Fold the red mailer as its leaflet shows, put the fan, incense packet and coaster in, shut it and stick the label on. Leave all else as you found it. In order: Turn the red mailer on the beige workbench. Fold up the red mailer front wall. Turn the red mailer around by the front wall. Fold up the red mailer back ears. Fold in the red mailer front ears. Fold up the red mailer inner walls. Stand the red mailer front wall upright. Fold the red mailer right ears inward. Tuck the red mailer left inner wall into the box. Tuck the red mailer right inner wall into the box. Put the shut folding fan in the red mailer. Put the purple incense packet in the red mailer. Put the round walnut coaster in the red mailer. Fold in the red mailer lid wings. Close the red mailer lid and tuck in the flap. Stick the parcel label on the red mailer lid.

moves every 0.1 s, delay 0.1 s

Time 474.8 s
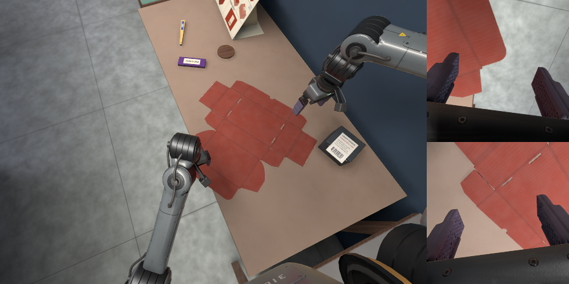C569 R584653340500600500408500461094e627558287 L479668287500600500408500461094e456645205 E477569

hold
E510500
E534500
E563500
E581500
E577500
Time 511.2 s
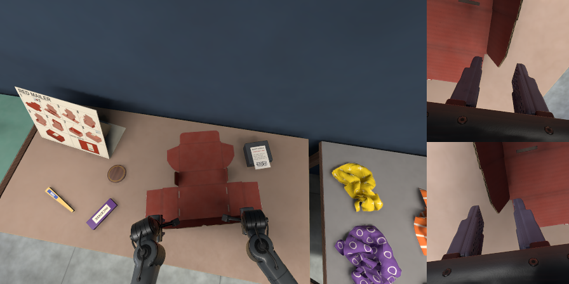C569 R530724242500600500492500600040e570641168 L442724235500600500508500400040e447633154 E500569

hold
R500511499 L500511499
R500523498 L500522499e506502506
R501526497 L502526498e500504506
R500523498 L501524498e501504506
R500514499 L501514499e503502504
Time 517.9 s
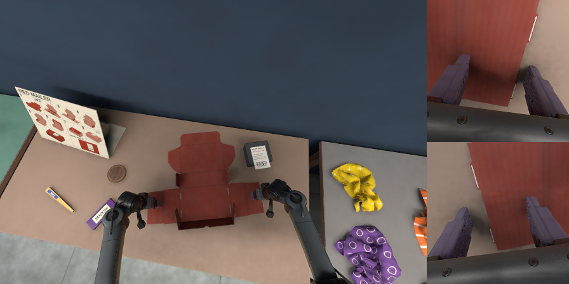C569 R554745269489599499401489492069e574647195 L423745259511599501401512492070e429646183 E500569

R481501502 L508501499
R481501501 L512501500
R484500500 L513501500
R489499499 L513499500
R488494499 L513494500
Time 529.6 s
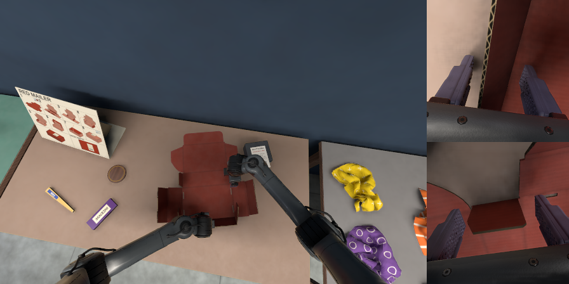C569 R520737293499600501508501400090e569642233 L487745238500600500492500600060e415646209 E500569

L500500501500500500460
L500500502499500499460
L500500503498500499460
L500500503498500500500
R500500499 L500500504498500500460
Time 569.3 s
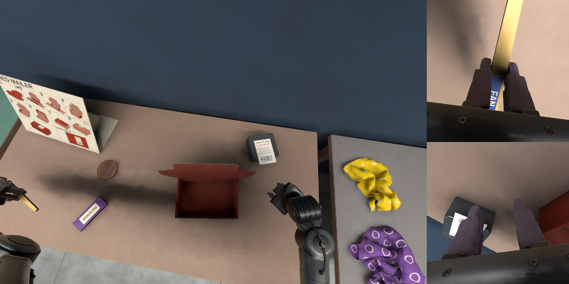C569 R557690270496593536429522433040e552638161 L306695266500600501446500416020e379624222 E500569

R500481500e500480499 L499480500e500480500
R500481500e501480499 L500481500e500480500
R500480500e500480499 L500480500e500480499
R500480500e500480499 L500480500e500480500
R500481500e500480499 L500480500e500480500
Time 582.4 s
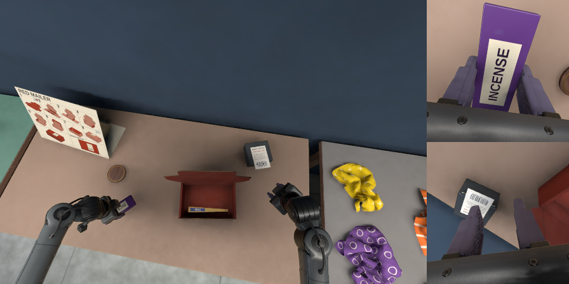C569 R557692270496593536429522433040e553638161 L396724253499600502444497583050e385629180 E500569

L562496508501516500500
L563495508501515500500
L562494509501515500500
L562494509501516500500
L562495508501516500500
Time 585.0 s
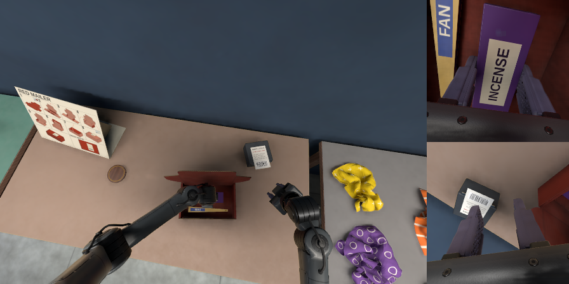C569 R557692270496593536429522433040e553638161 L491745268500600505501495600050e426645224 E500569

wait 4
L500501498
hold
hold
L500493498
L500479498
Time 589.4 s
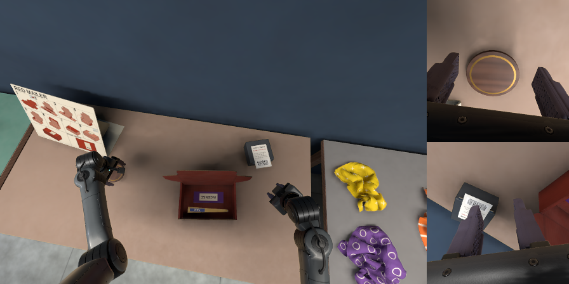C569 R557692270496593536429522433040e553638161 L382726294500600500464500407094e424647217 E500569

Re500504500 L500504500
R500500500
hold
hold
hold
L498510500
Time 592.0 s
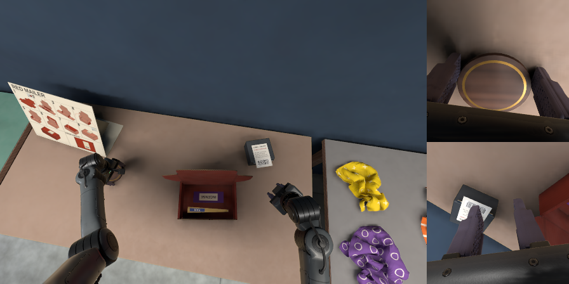C569 R557692270496593536429522433040e553638161 L377736295500600500464500407090e419644223 E500569

L500479500
L500479500
L500487500
hold
hold
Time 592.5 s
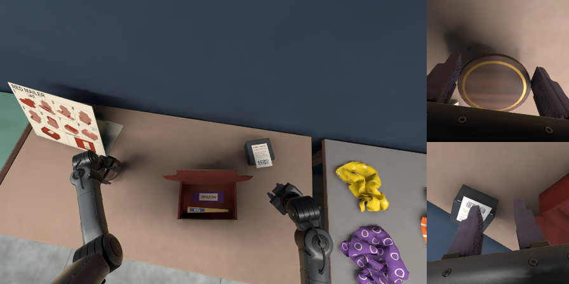C569 R557692270496593536429522433040e553638161 L377728295500600500464500407090e421645220 E500569

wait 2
R500498500 L500497500
R500491500e500491499 L500491500e500491499
R500484500e501482499 L500484500e499483500
R500482501e502479499 L500482501e499479500
R500486500e502484500 L500486500e500484500
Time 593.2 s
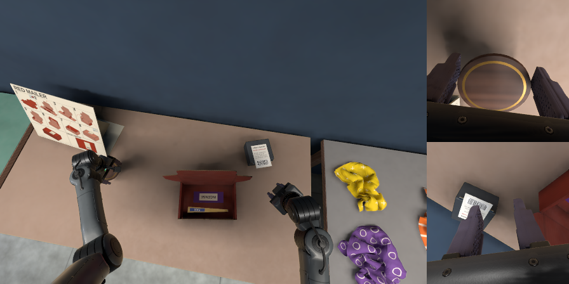C569 R557692270496593536429522433040e553637161 L377727295500600501464500407090e421644220 E500569

R500492500e501492500 L500492500e500492500
Re500498500
hold
hold
L523495491500509500500
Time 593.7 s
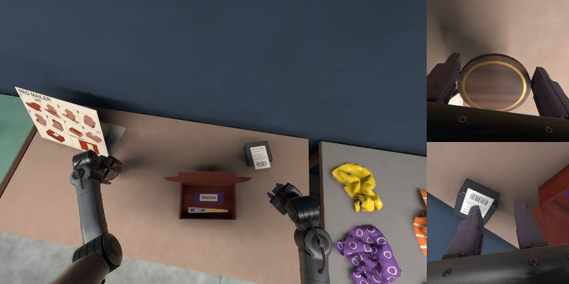C569 R557692270496593536429522433040e553638161 L377728295500600500464500407090e421645221 E500569

L547492481500518500500
L556495472500520500500
L552496468500520500500
L547496465500519500500
L546497463500518500500
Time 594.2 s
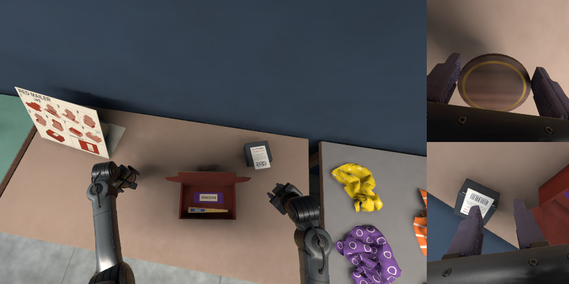C569 R557692270496593536429522433040e553638161 L404724280499600501433500425090e433649197 E500569

L547498463500518500500
L546497464500518500500
L548496467499519499500
L551496472499519499500
L554495481500521500500
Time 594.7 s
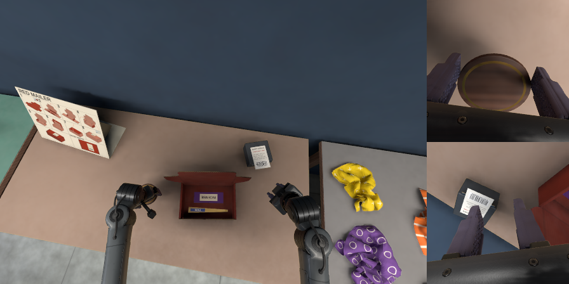C569 R557692270496593536429522433040e553638161 L428723263500600501413500451090e435645177 E500569

L556495488500522500500
L558496494500522500500
L559497498500522499500
L558498499500519499500
L559498500500514500500
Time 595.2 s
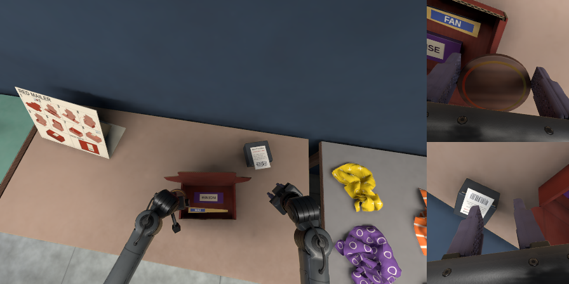C569 R557692270496593536429522433040e553638161 L461721257500600501400500490090e422644177 E500569

L559497501500508500500
L556499501
L544517501500501499500
L527534501500501500500
L512533500e509503517
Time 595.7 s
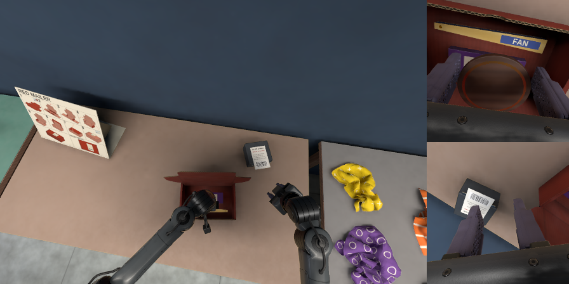C569 R558692270496593536429522433040e554638161 L490728257499600501400499502090e427648197 E500569

L503525500e504501510
L500521500e503501507
L500520501
L499517501
L499513500
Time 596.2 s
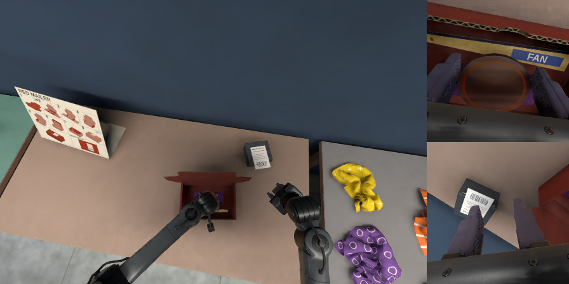C569 R557692270496593536429522433040e553638161 L491740258500600501400500501090e429649201 E500569

L499507500
L500502500
hold
hold
L500501500500500500510
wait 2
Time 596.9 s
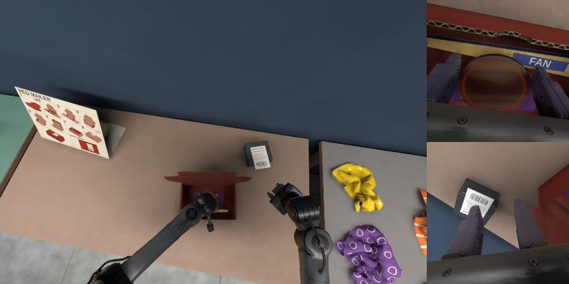C569 R557692270496593536429522433040e553638161 L491741258500600501400500501090e430649202 E500569

hold
hold
L500499500
hold
hold
L500492499
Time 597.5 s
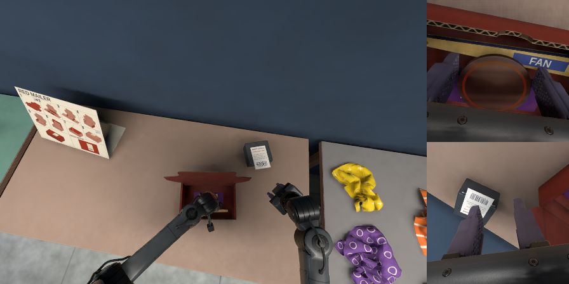C569 R557692270496593536429522433040e553638161 L491741258500600501400500502094e430649202 E500569

L500478499
L499470500
L499468500
L500475500
L501489500
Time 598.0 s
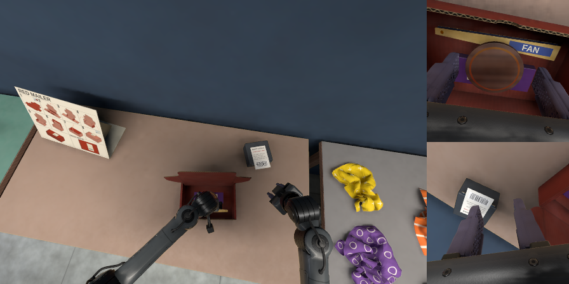C569 R557692270496593536429522433040e553638161 L491727257500600501400500502094e427648197 E500569

L500498500
hold
hold
R487500497499496498500 L490479502501504501460
R473500493497493496500 L478459504502510502460
R468501490497492495500 L466459505504521503460
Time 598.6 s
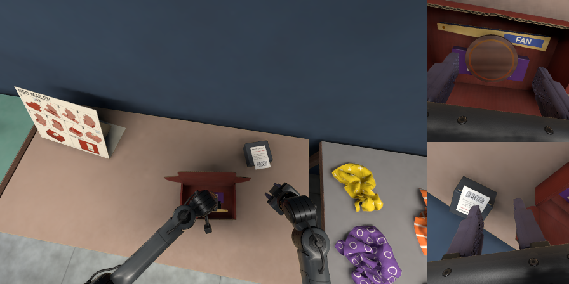C569 R553692269496594534433523430040e559638160 L488720258499600502400499506094e425648196 E500569

R468501491497492495500 L457466506507531504500
R468501491496491495500 L451470507508535505460
R468500494497489495500 L449471507508536505463
R474498504499485494500 L451471507508537505500
R481495516500480493500 L454472509508537506500
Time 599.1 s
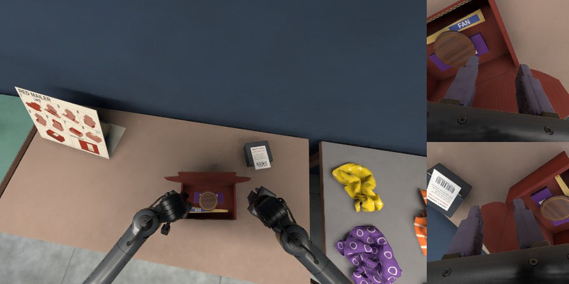C569 R536692266501596529453526416040e599637186 L460700262498598519427485567040e406641182 E500569

R486492525501478493500 L465475520508538508500
R492491529503477493500 L478478533508540510500
R498491532504477492500 L493481546507540511500
R498492530503479493500 L503485548506536511500e518515542
R498495518502488496500 L504491531504522508500
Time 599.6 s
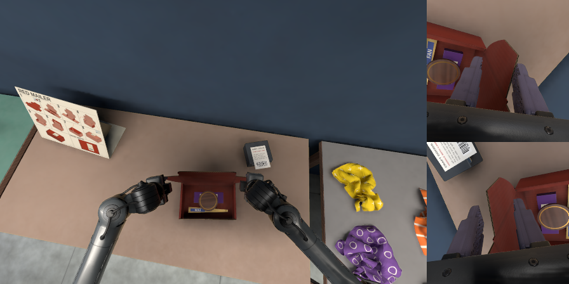C569 R532688281502594534496534406040e590643195 L451688281501594534494466594040e412644188 E500569

R498498505 L499497510
hold
R501500499500500500500
R499502501 L500501501
R500511500 L501510501
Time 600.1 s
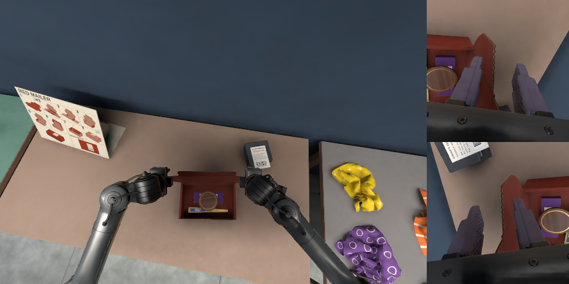C569 R531687283502594535499535406040e589643195 L451688283500594535501465594040e412645192 E500569

R501521499 L501521500
R500525500 L499525499
R501524500 L499524499
R501514499 L500515499500501499500
L500505499
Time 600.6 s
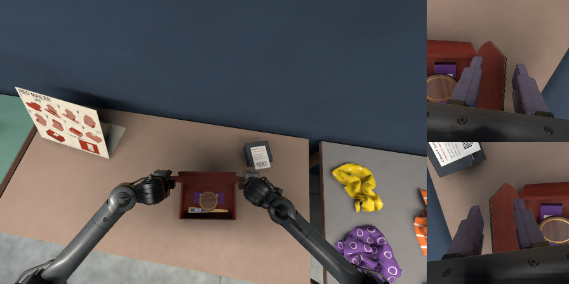C569 R532698282502594535499535406040e594641199 L451698283500594535501465594040e392637201 E500569

R500500500
hold
R500500499500500500460 L500500500500500500460
R500501495 L500501496
R500501492 L500501492
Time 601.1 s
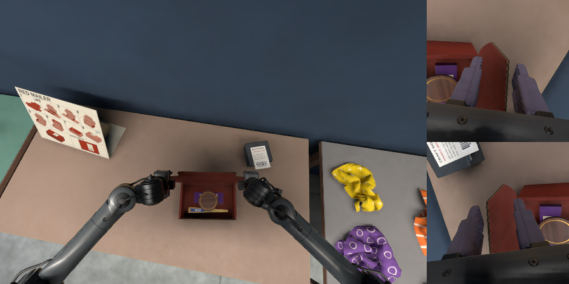C569 R531699282502594535499535406040e594641199 L451699283500594535502465594040e391636201 E500569

R499502490 L500501490
R500502490 L500502490
R500502490 L500503489
R500501490 L500502491
R499501491 L500501491
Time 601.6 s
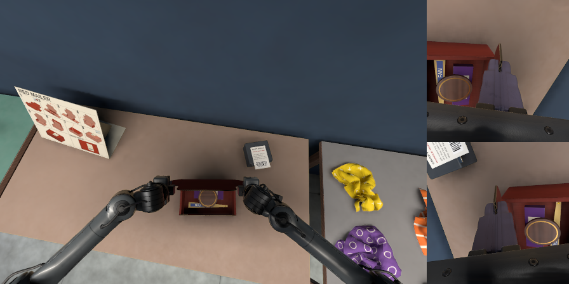C569 R531700276502594535499535406002e600638199 L451700277500594535501465594002e386633200 E500569

R499502490500503502500 L500502489500497499500
R497504489500517507500 L502504488500482493500
R494506488501532513500 L503506487500467487500
R491507489501539515500 L506507487500460485500
R488506492501541516500e489506498 L508506489500458484500
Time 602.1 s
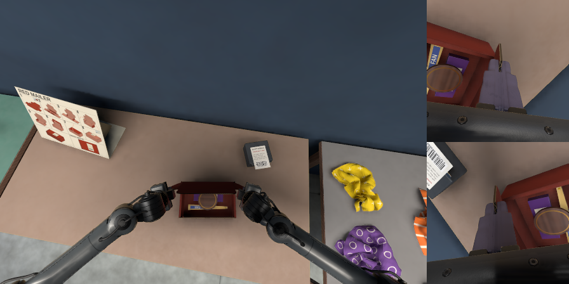C569 R530702270501594534456532416002e601637199 L451702270500594535457468585002e384631194 E500569

R485505494501541516500e483509498 L511505492500458484500
R484504498501540516500e480510500 L513504496500459485500
R482503502502541516500e476511500 L515503499500459484500
R481503505503540516500e472512498 L515503501501459484500
R481506507506535515500e474510495 L514505503505462485500
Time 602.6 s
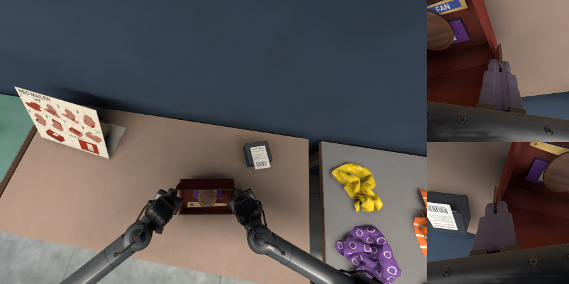C569 R521704269501594534404510475002e589643197 L457705268499593536404490525002e393636188 E500569

R484509509511528513500 L513508505509467486500
R490512508515515508500 L508511504513480491500
R495514506518503503500 L503514502516492497500
R497516508519498501500 L499516503517498500500
R498517510519497500500 L498517506517500501500
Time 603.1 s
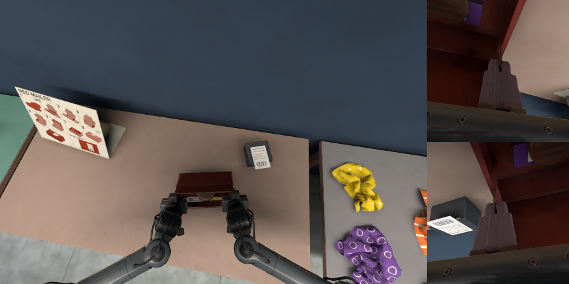C569 R517710272498583555400498500002e584644193 L460710270497583556400503491002e396638191 E500569

R498517511519497500500 L498517507518499502500
R498518511519497500500 L499518506518499502500
R499518510519498500500 L499519506517500502500
R499517509517499500500 L499517506516500502500
R499510506511499499500 L500510504510500501500
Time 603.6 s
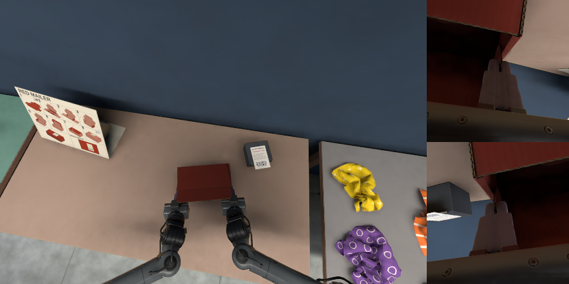C569 R516721278494557582400499493002e579646193 L459721273493556583400501491002e406643189 E500569

L501503502503500500500
hold
hold
R499499500500500500524
R499499499
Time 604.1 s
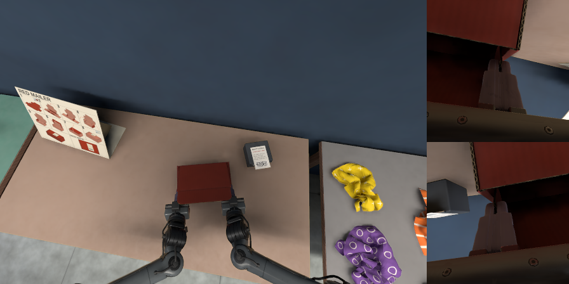C569 R516722278493555584400500492002e578646193 L459722274493554584400501491002e408643189 E500569

hold
R500497495500500500500
R501486481499500500500e511496491
R502476465498500499500e516493482
R496474459497498496500e512493479
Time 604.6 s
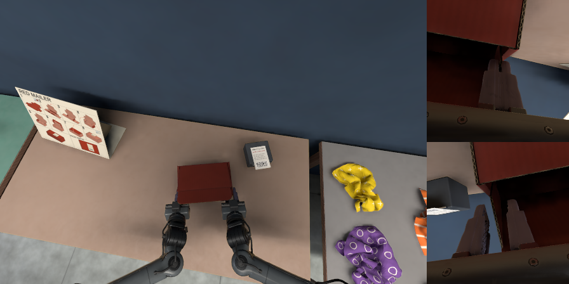C569 R516716270493556583400500492026e582644189 L459722274493554584400501491002e408643189 E500569

R487474460495495493500
R481474462493493490500
R478475466491492488500
R472473484490488485500e477503488
R468471503489484483500e463505487
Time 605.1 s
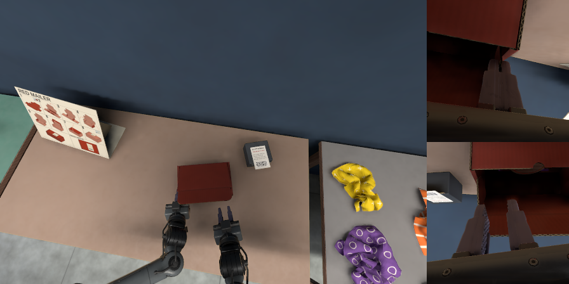C569 R505701252494569572405518475026e578643179 L459722274493554584400501491002e408643189 E500569

R470476518490484483500e451505488
R475485522491486485500e448504495
R485494517495491491500e467502501
R495501510
R500504506
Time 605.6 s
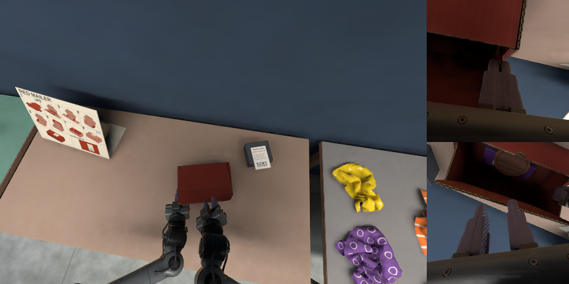C569 R494694260496579562417532454026e559645177 L459722274493554584400501491002e408643189 E500569

R500503506
R500502504
hold
hold
L501500498500500499512
L501499497
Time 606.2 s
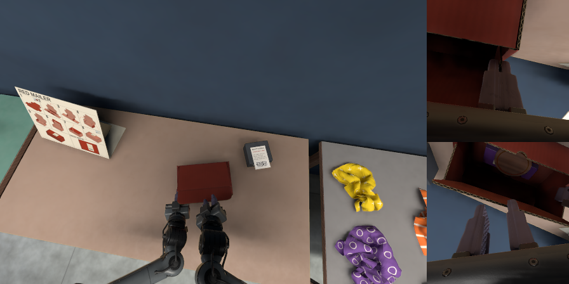C569 R494695262495578562417532454026e559645178 L459722274493554584400501491002e408643189 E500569

L501499497499501500500
L501497494
L502489483499501500500
L501483475499501501500
L500487482
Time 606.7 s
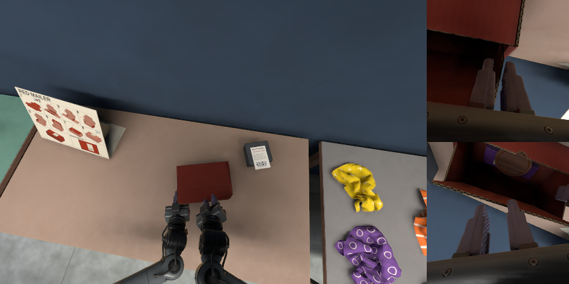C569 R494695262495578562417532454026e559645178 L459718268493555583400500491014e406641185 E500569

hold
hold
hold
R500501499 L486498498492509509486
L472496497484517518500e454481514
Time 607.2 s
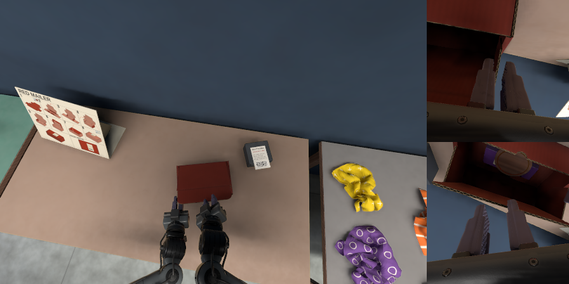C569 R494695262495578562417532454026e559645178 L459716265493555583400500492014e405641184 E500569

R498501500501500500500 L467496503482521521500
R500501500 L475499511482523521500
R501502499501500500500 L486502525483524518500
R501502499 L493505537485524514500
R500502500501500500500 L496506543486524512500
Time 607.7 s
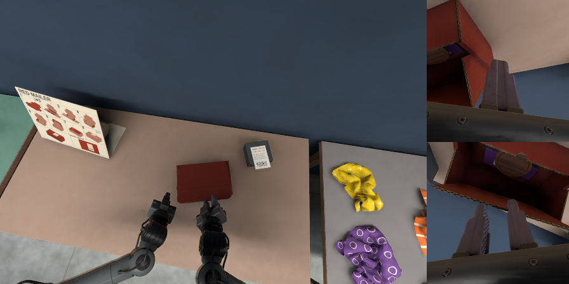C569 R494696261495577563417532454026e560645178 L446716272499579561415467541000e381629200 E500569

R500502499 L498506543486523511500
L499506543486522511500
R501502499 L499507546486523512500e526515531
R501502499501500500500 L500508547485525512500e536518538
L512509542485525511500
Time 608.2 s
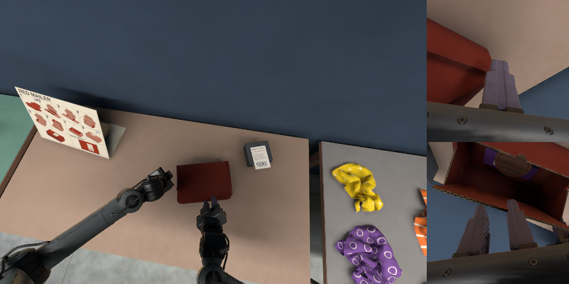C569 R494696261495577564417533455026e560645177 L444719295501591541447466577000e386631215 E500569

R500502499501500500500 L526509538487523510500
L542508525492517507500
R500502499 L551507511496511504500
R500502498501500500500 L554509504497508502500
R501502499 L555509504498507501500
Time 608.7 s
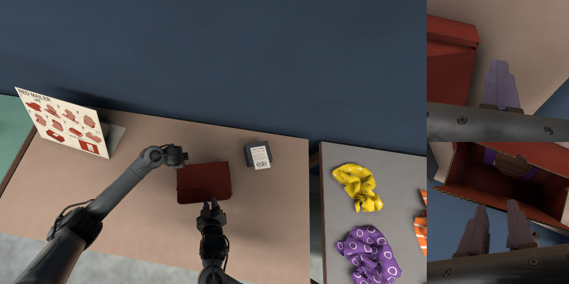C569 R494697261495576565417533455026e561645177 L461724312498597523484477596000e410636239 E500569

R501502499501500500500 L554511501499505501500
L550513496500503501500
R500502499501500500500 L533510492
R500502499 L512505490
R499505497502500500500 L499503492
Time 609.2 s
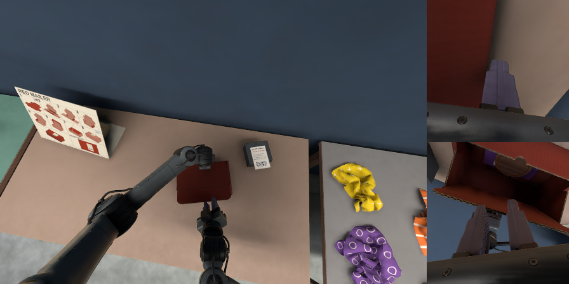C569 R494698260495574567417534456026e562645177 L488729311498598521492479597000e431636246 E500569

R500509495504500500500
R502512493505500500500
R501512494505500500500
R501512496505500500500
R501512498504500500500
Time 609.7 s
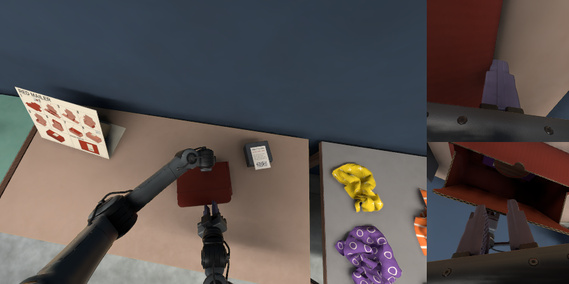C569 R494702257494569572417537458026e564644175 L488730310498598522492478597000e430637245 E500569

R501512502
R500512507
R500511512500501500500
R500511515499501500500
R501510517499501499500
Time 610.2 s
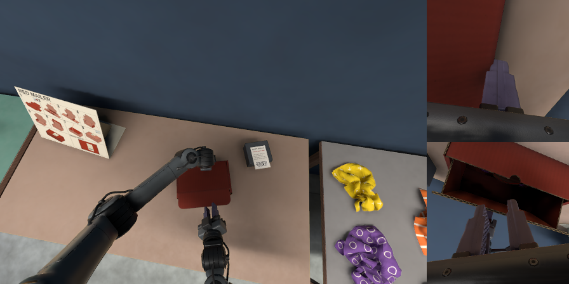C569 R494708256494567574417537459026e564644176 L488730311498597523491477597000e430636246 E500569

R501508521499501499500
R500508521499501500500 L501501492502501500500
R500509517499501500500 L500501494507501500500
R499511514 L499501496509501501500
R500512514 L499501497509501501500
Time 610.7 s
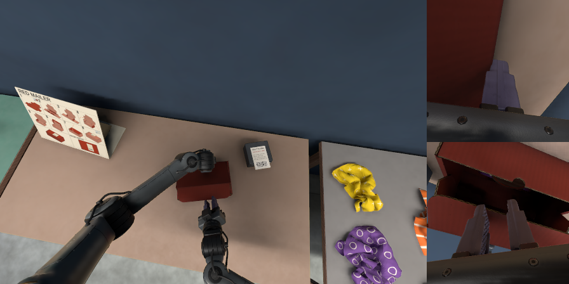C569 R494714264494570571417536458026e562646181 L488729310498595530492469595000e426637244 E500569

R500511512499500500500 L499501497511500501500
R500510509 L499500497514500502500
R500510507 L500501497515501502500
R500511504 L500502496516501501500
R500512500 L500501496517501501500
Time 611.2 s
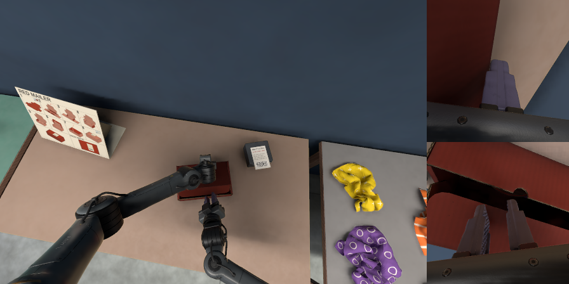C569 R494721268495571570417536457025e560647184 L488728311495585552493448585000e421635246 E500569

R500513497 L499502496517501502500
R500509496 L499502496518501502500
R499504496 L499501497517500502500
R499500499502500500500 L499502497512500501500
L499502497
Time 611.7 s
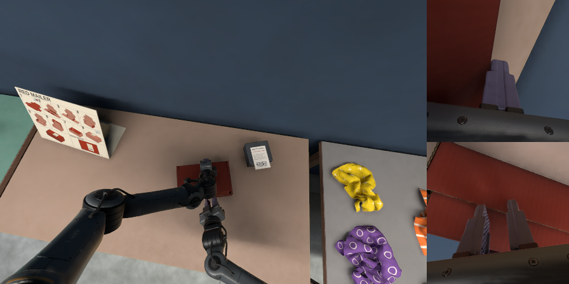C569 R494726265495571570417536457026e559647184 L488727311494569572494428569000e425633250 E500569

hold
hold
R516500488501498499510e520498495
R533500477503495497500 L499503497502501501500
R546499481505488492500 L500502497508501501500
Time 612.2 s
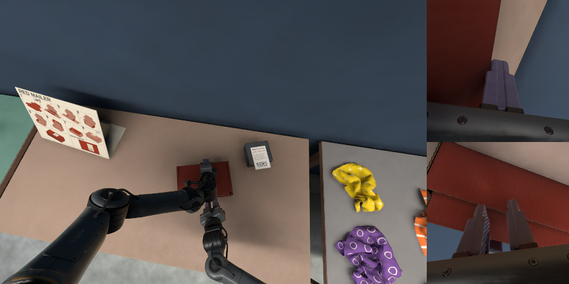C569 R499726262494570572418538457026e567646181 L487727311493566575494425565000e427633250 E500569

R548497494508482489500 L500499497512500500500
R550495503510480487500 L499492494502497497500
R548495505510479486500 L498486490489493493500
R546496510511479486500 L496484487485489489500
R546497514512480487500e544481521 L498486482484485486500
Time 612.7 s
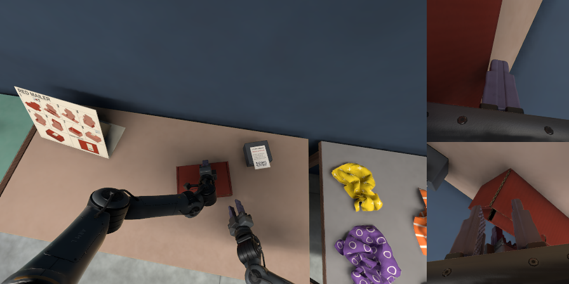C569 R523724260484561578445560442036e592640184 L487724308493565575488424564000e424633250 E500569

R543499521514481488500 L500489477484482485500
R538502529516482488500 L499490475484480485500
R534504535516483489500 L498491474484478484500
R532504537516484490500 L497492474485476485500
R531504538516485491500 L499494473485474486500
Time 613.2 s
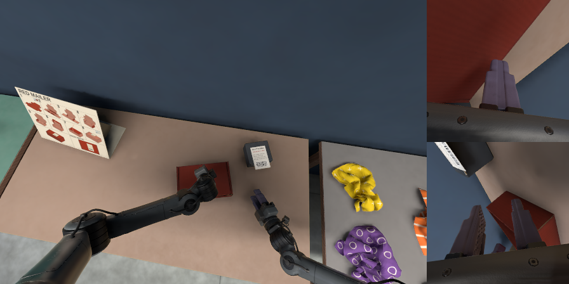C569 R548724275465542584486586451036e608633198 L486717294493589546440460569000e414642226 E500569

R528505540515486491500 L501496471484472487500
R518505543511489493500 L501500470484470489500
R508504543507494496500 L501504471484469491500
R502502528503498498500 L500515477483473494500
R500501508 L501525483484479496500
